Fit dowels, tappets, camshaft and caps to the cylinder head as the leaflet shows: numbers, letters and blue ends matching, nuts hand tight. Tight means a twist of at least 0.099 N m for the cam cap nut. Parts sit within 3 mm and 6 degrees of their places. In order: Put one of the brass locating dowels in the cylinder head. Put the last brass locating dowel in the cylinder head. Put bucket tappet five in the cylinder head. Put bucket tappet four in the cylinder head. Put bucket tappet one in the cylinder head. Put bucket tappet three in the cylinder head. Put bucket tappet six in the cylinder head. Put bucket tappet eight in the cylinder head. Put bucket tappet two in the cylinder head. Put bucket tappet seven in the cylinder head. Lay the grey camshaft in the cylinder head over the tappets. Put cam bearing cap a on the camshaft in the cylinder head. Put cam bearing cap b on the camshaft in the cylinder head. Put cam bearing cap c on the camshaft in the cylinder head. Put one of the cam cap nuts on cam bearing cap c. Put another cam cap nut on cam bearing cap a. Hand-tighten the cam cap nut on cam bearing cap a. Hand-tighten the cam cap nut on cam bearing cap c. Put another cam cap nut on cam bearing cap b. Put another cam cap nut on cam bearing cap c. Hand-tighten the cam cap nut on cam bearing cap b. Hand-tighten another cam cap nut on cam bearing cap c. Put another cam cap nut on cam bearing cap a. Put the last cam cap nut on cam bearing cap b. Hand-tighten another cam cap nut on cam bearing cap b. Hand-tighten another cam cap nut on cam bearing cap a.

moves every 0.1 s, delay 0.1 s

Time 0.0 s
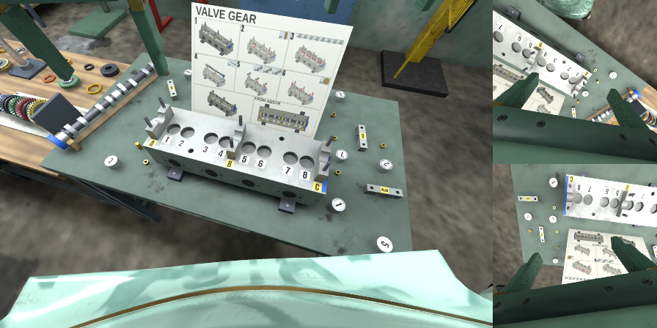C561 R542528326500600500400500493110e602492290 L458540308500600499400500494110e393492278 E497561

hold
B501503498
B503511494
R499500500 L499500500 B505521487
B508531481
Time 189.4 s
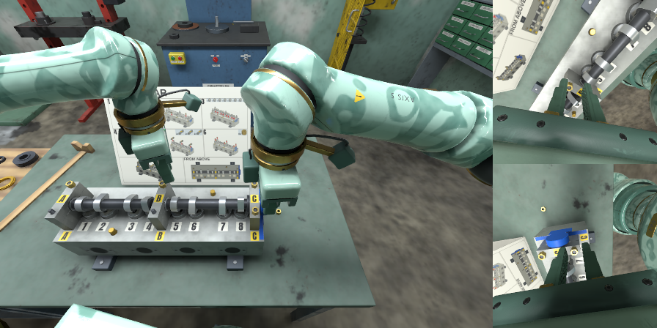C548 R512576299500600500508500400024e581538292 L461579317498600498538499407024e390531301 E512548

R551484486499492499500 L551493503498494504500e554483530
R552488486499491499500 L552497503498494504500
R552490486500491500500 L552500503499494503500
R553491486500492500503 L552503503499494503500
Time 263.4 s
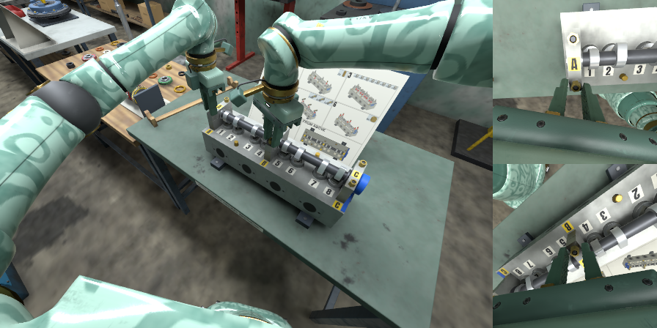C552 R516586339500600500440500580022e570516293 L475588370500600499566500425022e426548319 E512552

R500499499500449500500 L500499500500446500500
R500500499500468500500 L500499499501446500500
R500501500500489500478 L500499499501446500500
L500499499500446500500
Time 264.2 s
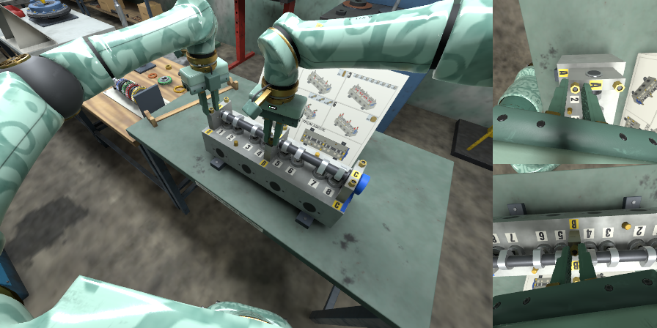C552 R516586339499600500415500553012e570515293 L475588370499600499573501569022e423539320 E512552

R500499499500554500500 L500499499500446500500
R500499499500554500500 L500499499500446500500
R500499499500555500500 L500499499500446500500
R499499500500554500500 L501499499500446500500
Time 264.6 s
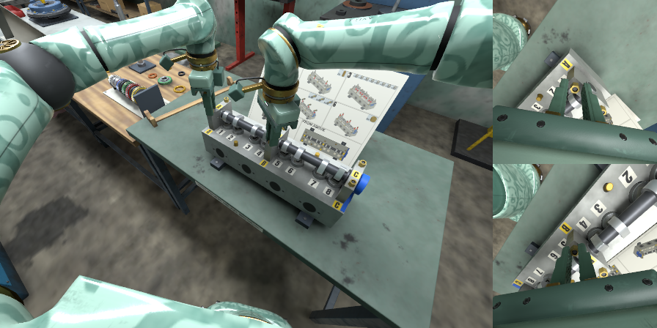C552 R516586339500600500479500598012e570516294 L475588370499600499500501600022e423535320 E512552

R499499500500554500500 L501499500500446500500
R499499500500554500500 L500499500500446500500
R500499500500554500500 L499499500500446500500e500486499
R500499500500554500500 L500499499500446500500
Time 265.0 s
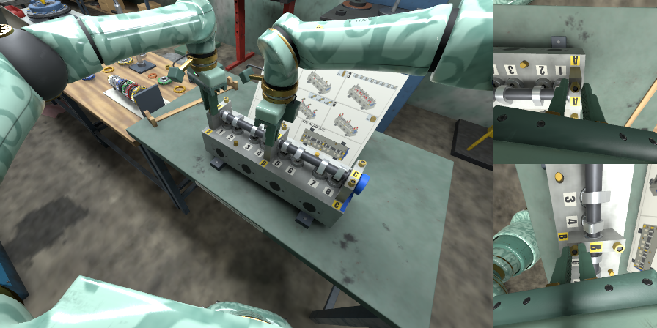C552 R516586339500600500556500583012e570517294 L475588370499600499428500569022e423530320 E512552

R500499501500554500500 L500500499500447500500
R500499501500554500500 L500499500500447500500
R500499501500554500500 L500499500500446500500
R500499501500555500500 L500499500501446500500
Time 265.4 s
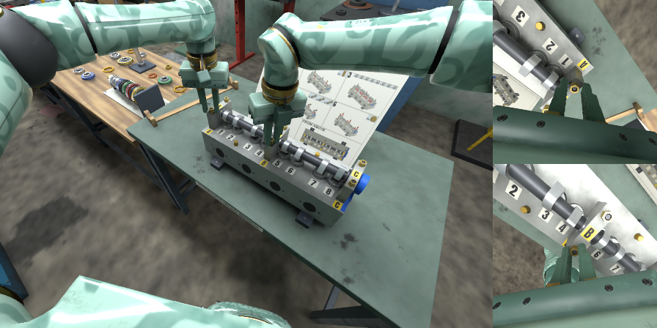C552 R516586339499600500599501517012e571517294 L475588370499600499400499497022e424525320 E512552

R500499501500555500500 L500500500501446500500
R500499501500554500500 L500499499500446499500e504486499
R501499501500554500500e503507501 L500499499500450499500
R501499501500554499500 L500500500500468500500
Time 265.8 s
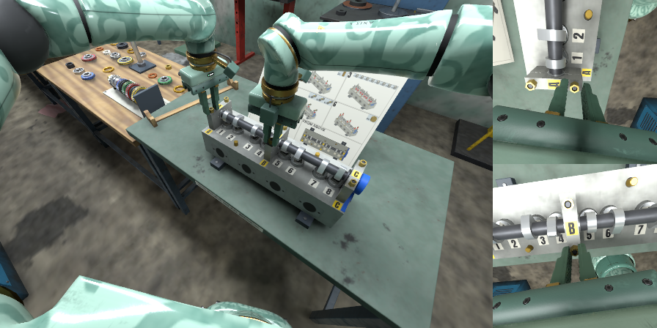C552 R515586339499600500580501441012e571518294 L475588369500600500433499426022e425520319 E512552

R501499501500554499500 L500501500500488500478
R501499501500554500500
R501499500500555500500 L500499499500505500500
R501499500500555500500 L500499499500524500500
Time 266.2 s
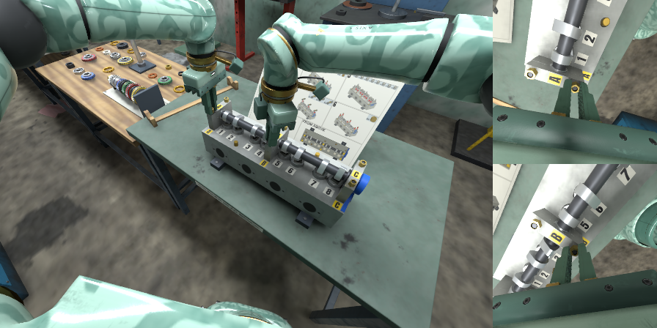C552 R515586339499600500513500401012e572521294 L475588370500600500448499415012e426518319 E512552

R501499500500554500500 L500499499500544500500
R501499500500554500500 L500499499500554500500
R501499500500551500500 L500499499500552500500
R501498499500532500500 L500499499500533500500
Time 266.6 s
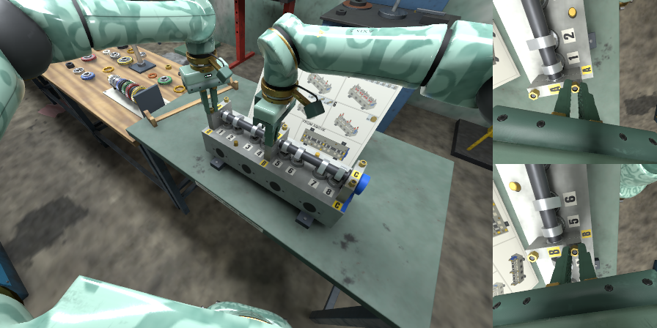C552 R515586339499600500438500422012e573523294 L475588370500600500407499463012e424522319 E512552

R501498499500512500500 L500499499500512500500
hold
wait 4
L500499498
hold
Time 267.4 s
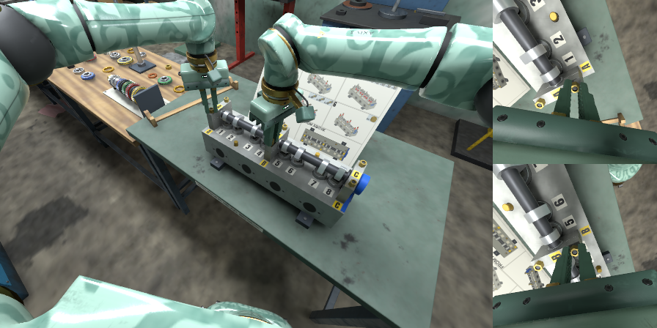C552 R516586339499600500424500435012e573524294 L475588370500600500402500481012e424524319 E512552

hold
L500499498500523500500
R501498499500500500510 L500499498500547500500
L500499498500556500500
R501498499500496499500 L500499498500556500500e499509501
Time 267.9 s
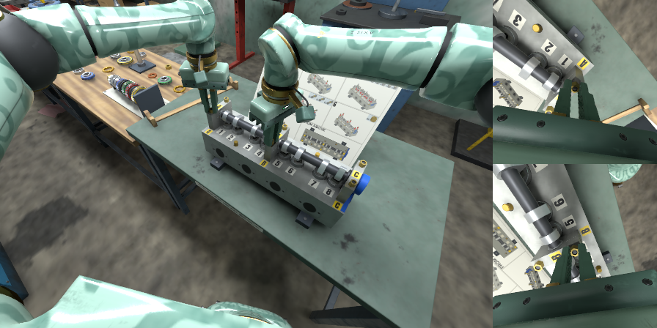C552 R516586339499600500424499435012e573524294 L475588369500600500403500525012e423526319 E512552

R501498499500480499500 L500499498500556500500
R501498499500463500500 L499499498500557500500
R500499499500454500500 L499499498500557500500
R500500499501453500500 L499499498500557500500
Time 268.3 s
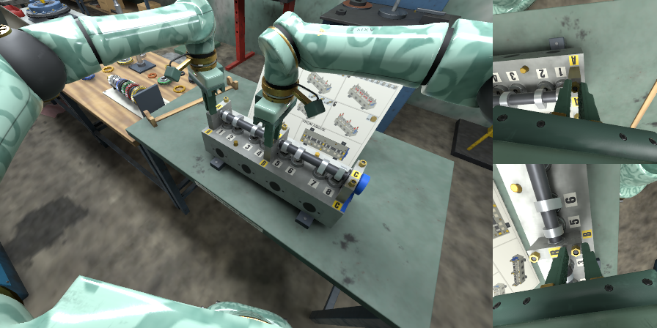C552 R516586339499600500452500412022e572523294 L475588369500600499453500588012e422530319 E512552

R499499498501453500500 L499499498500557500500
R500499499500456500500 L499499498500556501500
R499499499500473500500 L499499498500556500500
R499500499500490500478 L499499498500557500500
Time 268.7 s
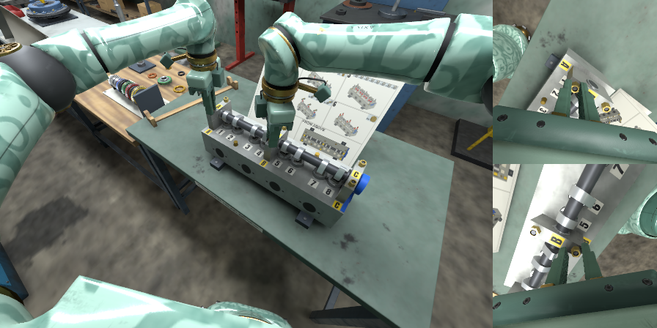C552 R516586339499600500515500401022e572521294 L475588369500600499534501594012e422536320 E512552

L499499498500557500500
R500499499500503500500 L499499498500557500500
R500499500501515500500 L499499498500557500500
R500499500501527500500 L499499498500556500500
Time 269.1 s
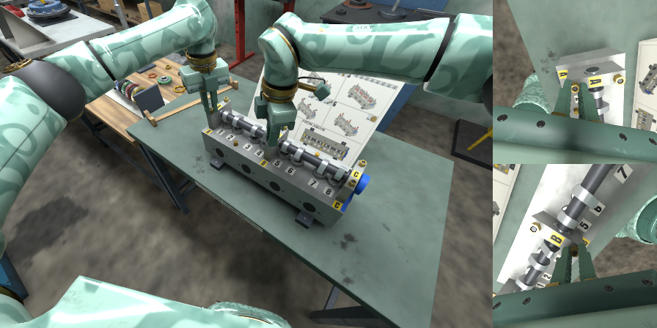C552 R516586339499600500515500401013e572521294 L475588369500600499593501538012e423541320 E512552

R500499500500533500500 L499499498500556500500
R499499500500533500500 L499499498500557500500
R499499500501522500500 L499499498500557500500
L499499498500553500500
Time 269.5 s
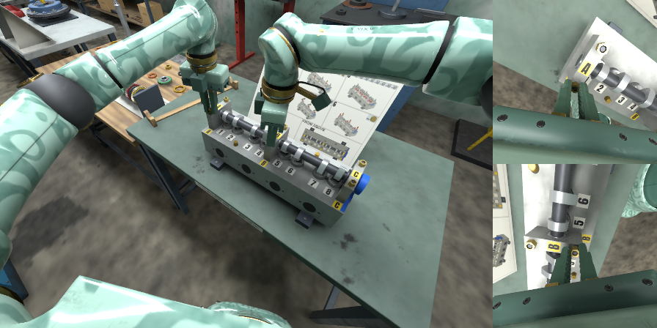C552 R516586339499600500473500404014e572522294 L475588369500600500590500457012e424546319 E512552

L499499499500534500500
R500499500500501500500 L500499500500513500500
hold
hold
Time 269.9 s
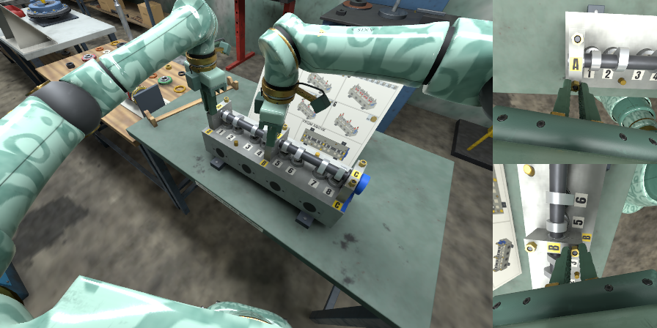C552 R516586339499600500470500405014e573522294 L475588369499600500566500425014e426548319 E512552

hold
hold
R500499500500501500510 L500499499500500500510
hold
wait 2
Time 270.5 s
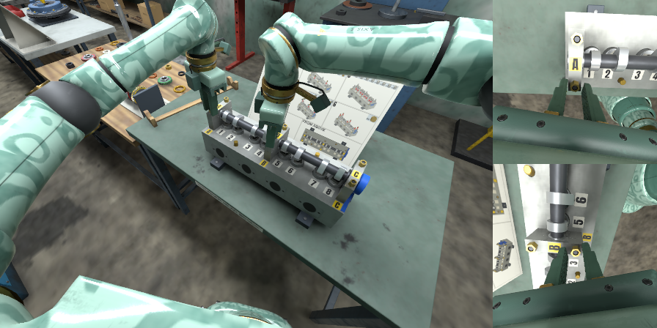C552 R516586339499600500469500405024e572522294 L475588369499600499566500425024e426548319 E512552

R500496499 L500496500
R500490499 L500489500
R504478499 L497478500
R510465497 L490465501
R517457495500500500526 L482457503500500500526
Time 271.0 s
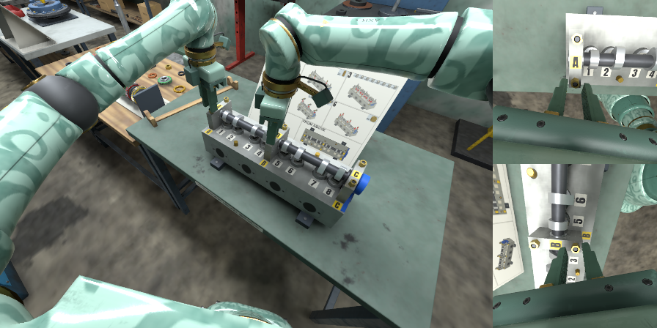C552 R516581339499600500469500405024e573519294 L474583369499600499566500425024e425545319 E512552

R524456494 L477455504
R526460494 L474459505
R525466494 L475466505
R519476496 L481477503
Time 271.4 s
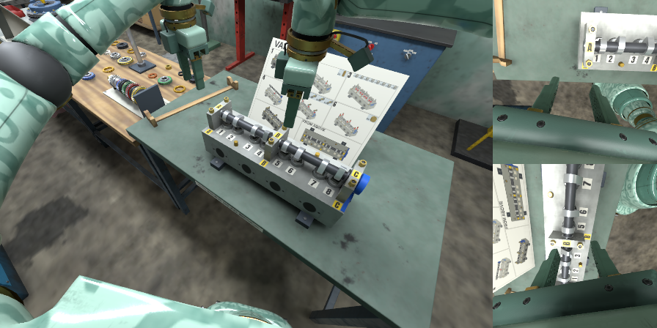C552 R525564337499600501469500405050e580509289 L465565372499600500566500425050e421533320 E512552

R510489498 L491489501
hold
R500500499
hold
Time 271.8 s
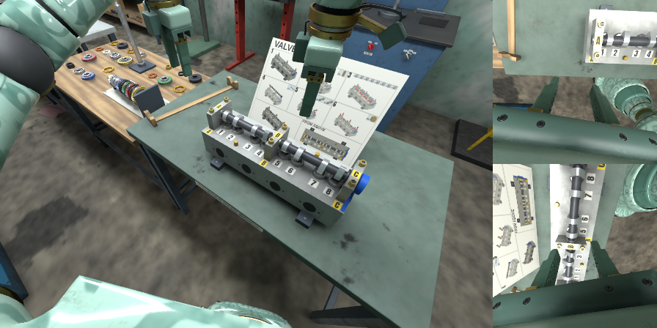C552 R531558336499600500469500405050e584505286 L460559373499600499566500425050e419529319 E512552

hold
hold
hold
hold
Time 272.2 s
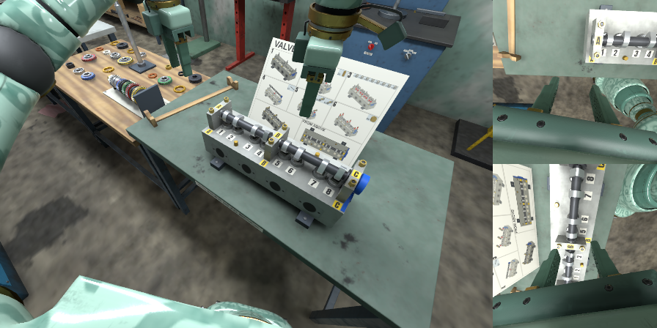C552 R531558336499600500469500405050e584505286 L460559373499600499566500425050e420529319 E512552

hold
hold
hold
hold
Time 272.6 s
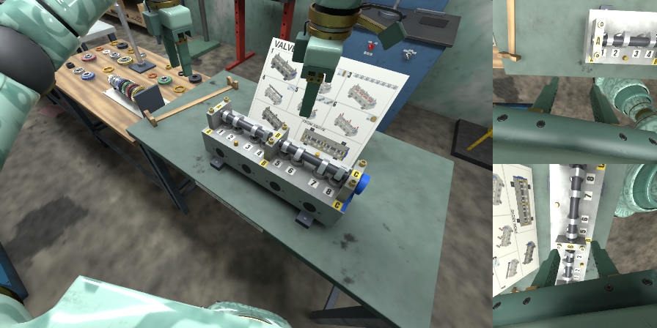C552 R530558336499600500469500405050e584505286 L460559373499600499566500425050e420529319 E512552

hold
hold
hold
hold
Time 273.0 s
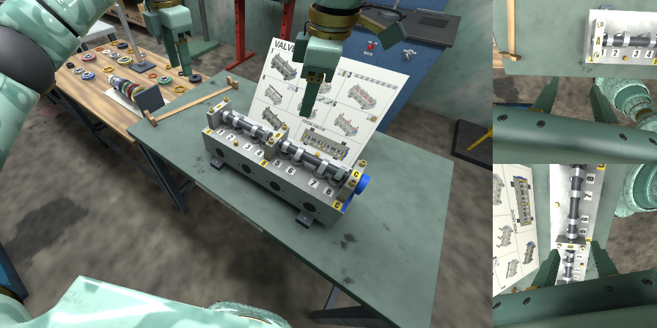C552 R530558336499600500469500405050e584505286 L460559373499600499566500425050e420529319 E512552

done
